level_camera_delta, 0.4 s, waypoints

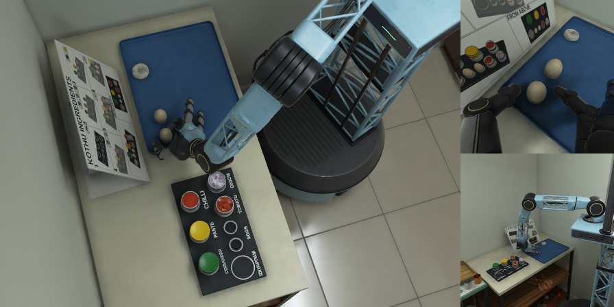R -111 1665 702, -54 67 51, 64 -7 77, 64, tips 0 -45 176, 30 126 156, 0 43 178, -30 126 155. Camera 1702, 5 93 36, 100 -6 0

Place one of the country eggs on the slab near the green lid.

R501500500500500500498t500505500i500500500m500497500r500500501
